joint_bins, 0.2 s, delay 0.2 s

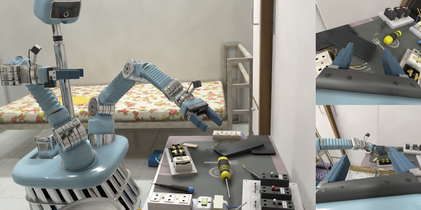R joints 44 -55 -21 125 58 79 84, 203 -351 304, 96 26 -7, 27 -96 10, 94. L joints -38 57 8 63 125 -14 36, 656 -300 94, 66 -62 -43, -68 -73 1, 68. Torso joints 182. Camera 672 -1383 474, -18 95 -27, 98 16 -7

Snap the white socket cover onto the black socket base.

128 128 128 128 128 128 128 255 120 132 114 121 131 105 147 185 128
